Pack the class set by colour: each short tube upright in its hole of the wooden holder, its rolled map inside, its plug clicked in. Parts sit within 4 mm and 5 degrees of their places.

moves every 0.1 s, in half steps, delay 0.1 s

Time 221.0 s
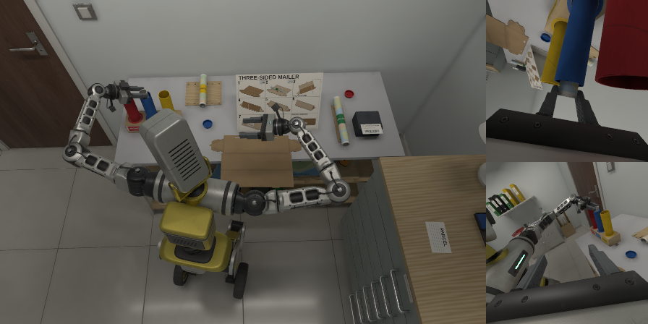C560 R501782450403521509514524596080e588784382 L388811520575550543451500587033e338796426

L500502500
hold
hold
L500500500500500500511
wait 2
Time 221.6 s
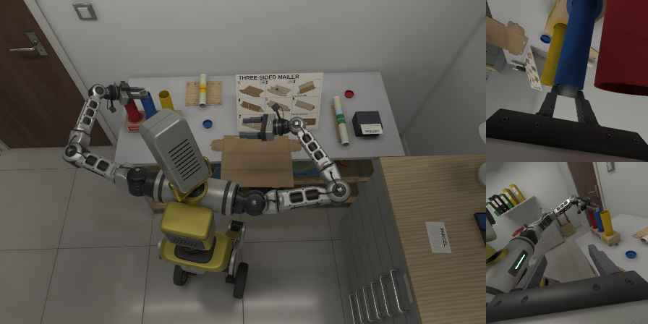C560 R501782450403521509514524596080e588784382 L388812520575550543451500587044e338796426

hold
hold
hold
hold
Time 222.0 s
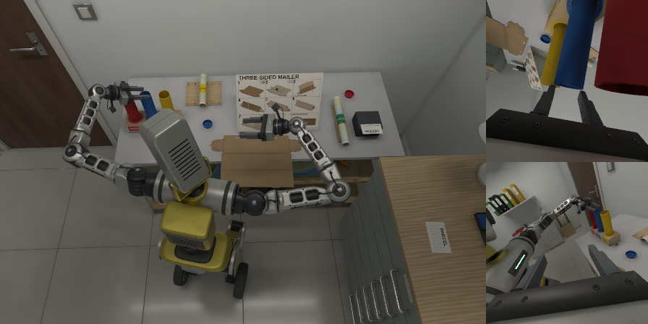C560 R501782450403521509514524596080e588784382 L388812520575550543451500587044e338796426

hold
hold
L500488500e499494502
L501478496499500502500e498490499
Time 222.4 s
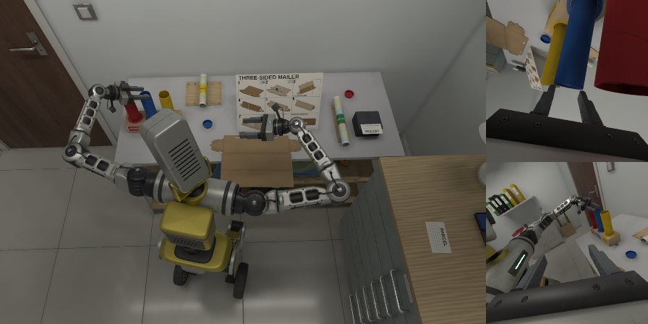C560 R501782450403521509514524596080e588784382 L388811520575550543451500587044e338795426

L498480479495502511500e496488492
L495488459489502519500
L491492447484500526500
L489498440484500530500
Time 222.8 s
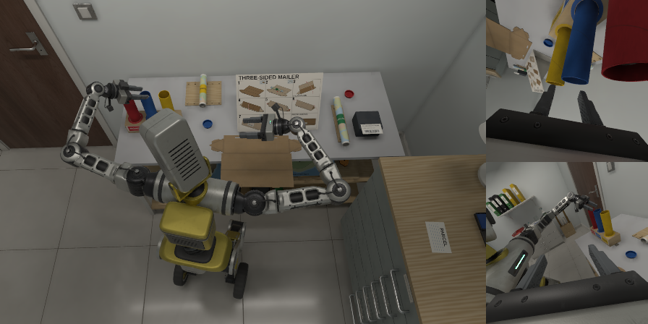C560 R501782450403521509514524596080e588784382 L387808514570560539451500587044e336793423

L488500437482500532500
L488500437482500532497
L487500446484500530500
L482500460484500530492
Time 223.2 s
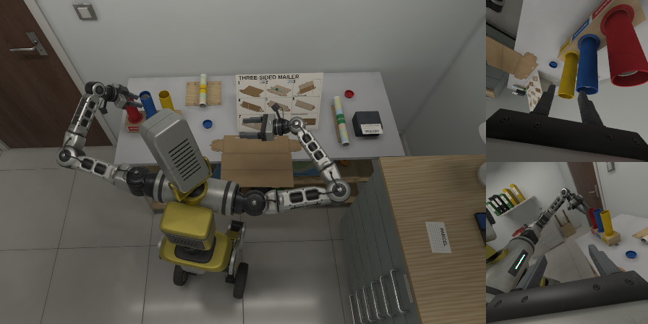C560 R501782450403521509514524596080e588784382 L385808500553579530451500587041e335791420

L474500489482500529500
L467500518481502530489
L461498541482502532500
L459498554484500530489
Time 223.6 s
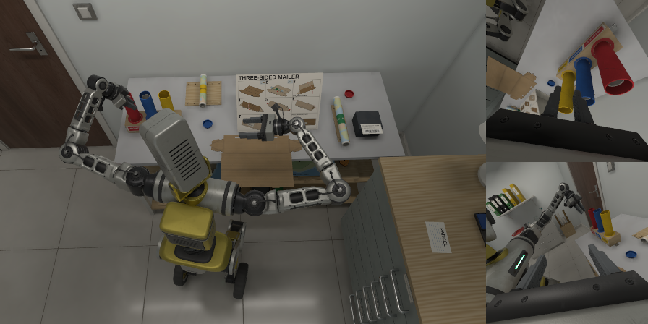C560 R501782450403521509514524596080e588784382 L378807500533593518451500587023e340790432

L455500559484500530500
L455500559482500532495
L459506554485500528500e556468562
L466512547487500525495e549464545
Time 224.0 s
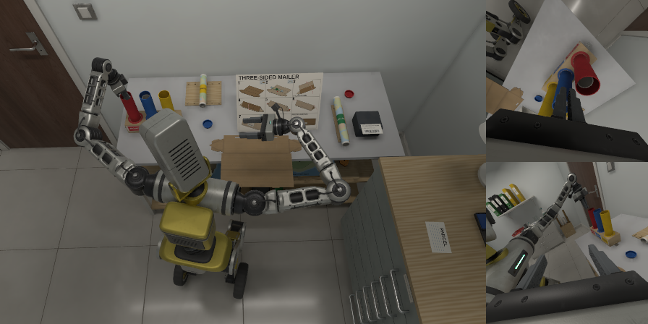C560 R501782450403521509514524596080e588784382 L368807512511599505451501587005e353786448

L475514531493500517500e532476528
L486518517497502510500
L491514509
hold
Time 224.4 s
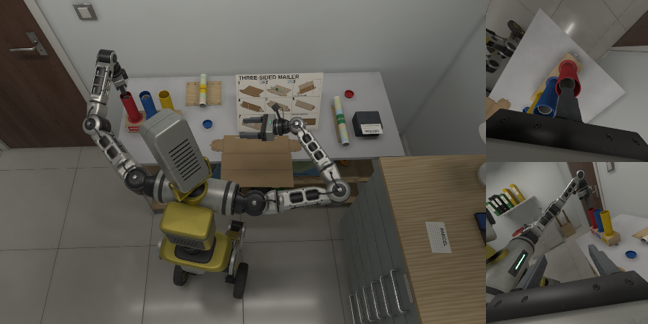C560 R501782450403521509514524596080e588784382 L364810518500600500451500587000e357783452

hold
hold
hold
L504514498
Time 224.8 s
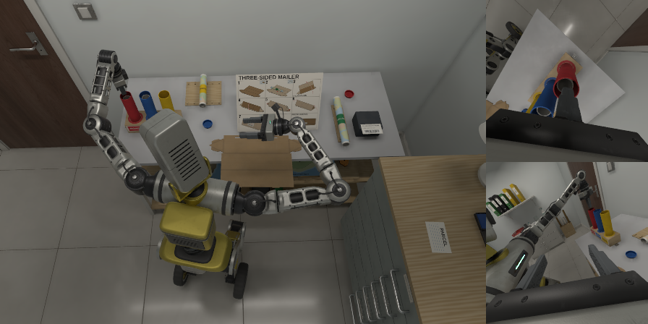C560 R501782450403521509514524596080e588784382 L363811518500600500451500587000e357783452

L508528496
L505534496
L501536498
L500536500
